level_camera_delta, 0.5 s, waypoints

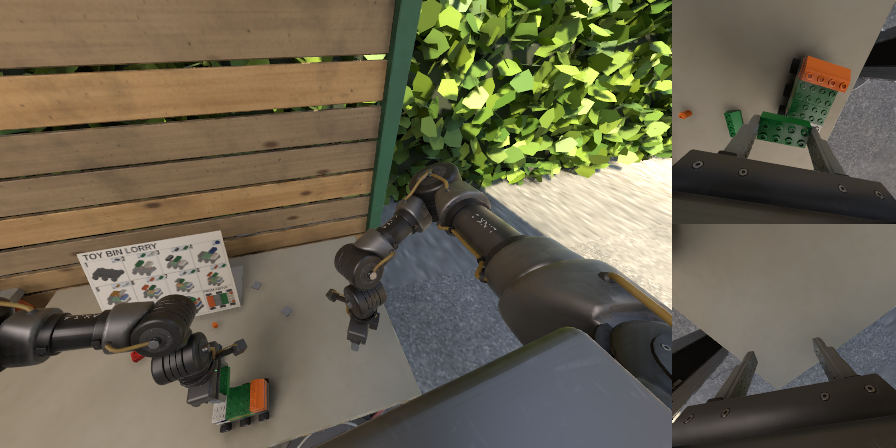R 64 664 246, 0 100 0, 27 0 96, 78. L -292 686 131, 0 100 0, 27 0 -96, 63. Base. Camera 815, 0 70 72, 100 0 0

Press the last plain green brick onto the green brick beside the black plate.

R500500500500500500500 L557504475500505500489 B500500500
